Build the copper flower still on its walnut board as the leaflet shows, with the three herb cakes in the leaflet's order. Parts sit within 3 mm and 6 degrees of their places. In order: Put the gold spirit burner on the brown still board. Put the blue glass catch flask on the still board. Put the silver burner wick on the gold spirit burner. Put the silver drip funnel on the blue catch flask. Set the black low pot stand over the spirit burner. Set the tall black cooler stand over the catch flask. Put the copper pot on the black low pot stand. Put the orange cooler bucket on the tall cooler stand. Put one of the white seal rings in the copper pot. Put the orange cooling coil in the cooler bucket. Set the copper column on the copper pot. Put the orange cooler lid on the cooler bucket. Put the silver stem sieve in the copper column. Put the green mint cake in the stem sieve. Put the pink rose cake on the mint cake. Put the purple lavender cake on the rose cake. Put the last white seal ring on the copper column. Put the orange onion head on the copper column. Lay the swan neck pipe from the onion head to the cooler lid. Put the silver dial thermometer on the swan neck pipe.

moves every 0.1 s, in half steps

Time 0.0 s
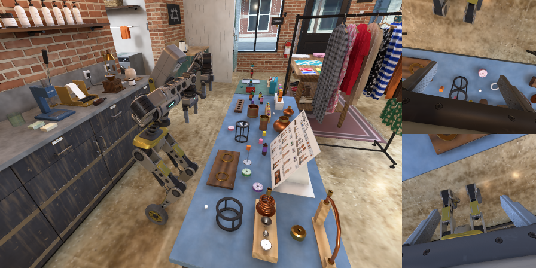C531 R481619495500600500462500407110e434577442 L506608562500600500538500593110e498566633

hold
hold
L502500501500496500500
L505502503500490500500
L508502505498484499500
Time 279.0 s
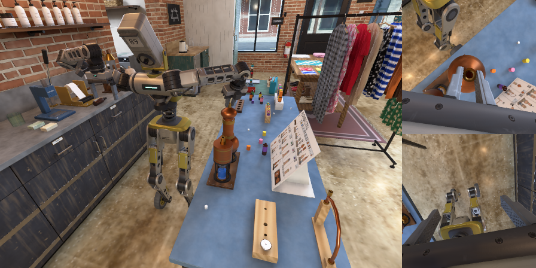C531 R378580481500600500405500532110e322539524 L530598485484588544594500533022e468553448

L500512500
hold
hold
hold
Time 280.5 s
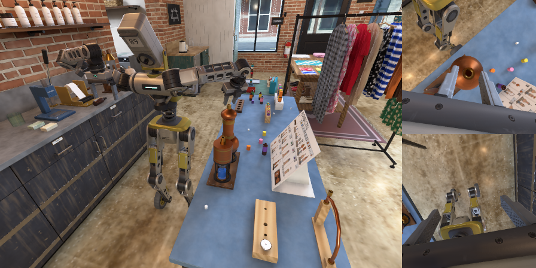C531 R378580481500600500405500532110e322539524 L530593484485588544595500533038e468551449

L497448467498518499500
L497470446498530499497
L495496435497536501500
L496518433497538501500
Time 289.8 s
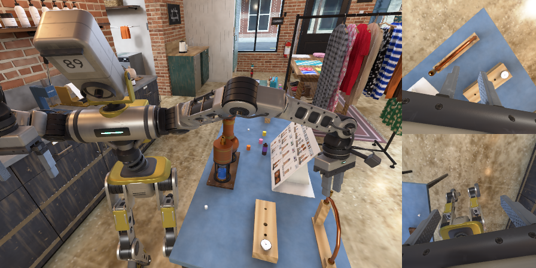C531 R385580344500600500400500497110e318539365 L593620356507598480406500467035e520543368

L525496516503536502500
L525496516504536500500
L526496515503536499500
L526494515503536499500
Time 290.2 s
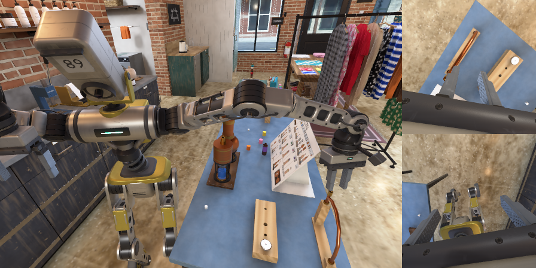C531 R385580344500600500400500497110e318539365 L599619359501598482400500495035e528547374

L527496517503536499500
L525496516503536499500
L523496512503530499500
L518498509501524498500
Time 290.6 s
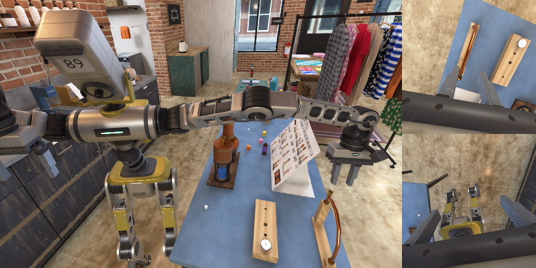C531 R385580344500600500400500497110e318539365 L604618363497599484402500520035e534553380

L512500508500518500500
L508498505500512500500
hold
hold
L500500500
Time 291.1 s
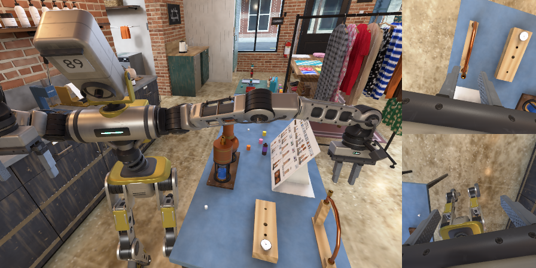C531 R385580344500600500400500497110e318539365 L606617364496599485404500527035e537556382

hold
L500502500
L500512496502500501500
L498524492
L496538488500502500500
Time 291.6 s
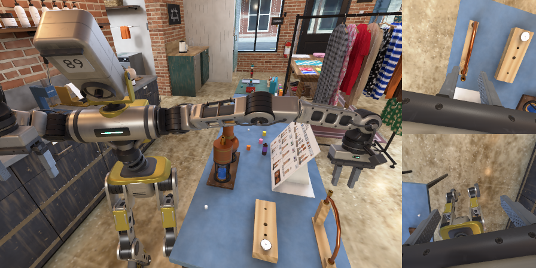C531 R385580344500600500400500497110e318539365 L605621362495599485404500527035e537558382

L496548483
L498560482
L498566482500502500500
L498560484
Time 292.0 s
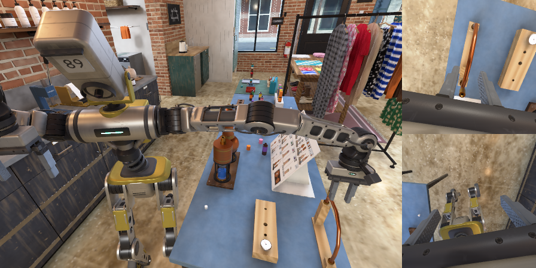C531 R385580344500600500400500497110e318539365 L605635358495599486404500529035e538564379

L498550489
L498544492
L497538493
L498528496
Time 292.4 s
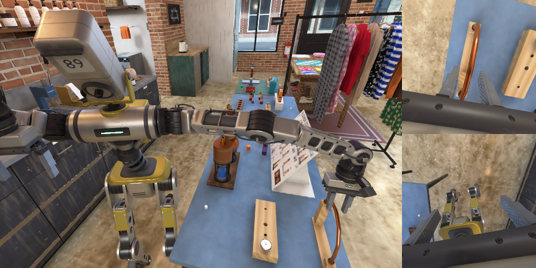C531 R385580344500600500400500497110e318539365 L604644357495599485404500529035e538570378

L499518497
L501508498
hold
hold
L500500500500500500465
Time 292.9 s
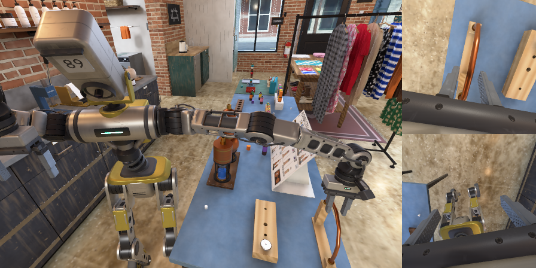C531 R385580344500600500400500497110e318539365 L604646356495599485404500529035e539572378

hold
hold
hold
hold
hold
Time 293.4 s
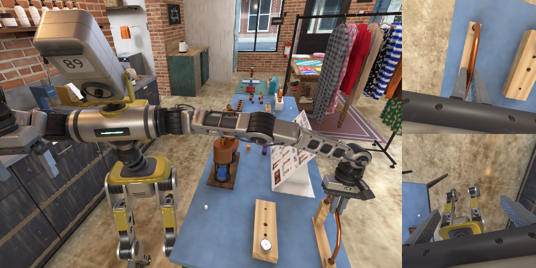C531 R385580344500600500400500497110e318539365 L604646356495599485404500529011e539572378

L500486500
L500470500
L498456499
L495448497
